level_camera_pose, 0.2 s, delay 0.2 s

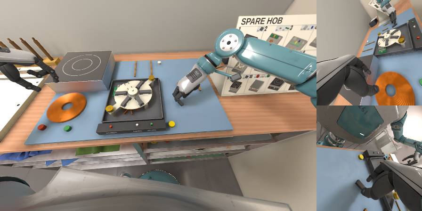R 96 342 280, -10 98 17, -85 0 -52, 12, tips 15 28 124, 15 66 125, 7 44 74. L -382 251 266, 0 100 1, -67 0 -75, 25, tips 15 -19 125, 15 -74 125, 6 -44 74. Base. Camera 391, 0 82 57, 100 0 0
R524586320490598517415500448012t500500500i500500500m500500500 L405563317500600501433500425025t500500500i500500500m500500500 B500500500

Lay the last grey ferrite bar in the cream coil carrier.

R524591320490598517414500448010t500503500i500498500 Lm500500499
